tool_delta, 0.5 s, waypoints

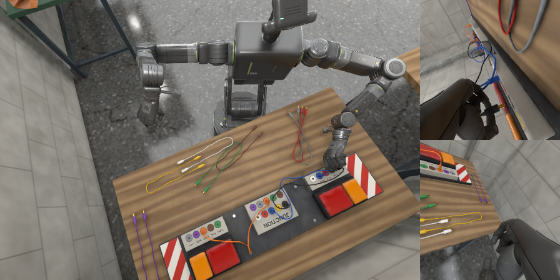R -248 740 314, 1 100 0, -42 0 -91, 15, tips 17 26 106, 17 68 108, 6 43 74, -10 40 67, -22 39 60. L 541 866 133, 41 32 -86, 90 3 44, 2, tips 17 -34 106, 19 -57 108, 7 -46 62, -10 -43 55, -22 -42 50. Base. Camera 1781, -3 95 31, 100 4 0

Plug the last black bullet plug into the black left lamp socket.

R499500500500500500499t500500500i500500499m500500499r500500500l501500499 L509501502501498498499t502486493i503513492m500500500r500500500l501501500 B500500500
